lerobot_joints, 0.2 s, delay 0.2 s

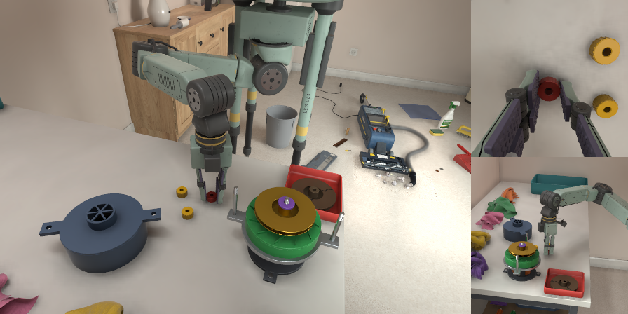R joints 61 99 -80 116 -78 95 -151, 658 -15 25, 0 0 -100, 45 -89 0, 23. Torso joints 513. Base. Camera 1104 176 489, -77 -23 -59, -32 95 4
{"j1.pos": 60.6, "j2.pos": 98.5, "j3.pos": -80.0, "j4.pos": 115.5, "j5.pos": -78.0, "j6.pos": 95.3, "j7.pos": -150.8, "grip.pos": 19, "t1.pos": 513.2, "forward.pos": 0.0, "left.pos": 0.0, "turn_left.pos": 0.0}

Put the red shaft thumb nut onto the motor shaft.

{"j1.pos": 56.4, "j2.pos": 104.1, "j3.pos": -73.2, "j4.pos": 109.1, "j5.pos": -70.9, "j6.pos": 100.7, "j7.pos": -152.7, "grip.pos": 16, "t1.pos": 513.2, "forward.pos": 0.1, "left.pos": 0.0, "turn_left.pos": 0.0}
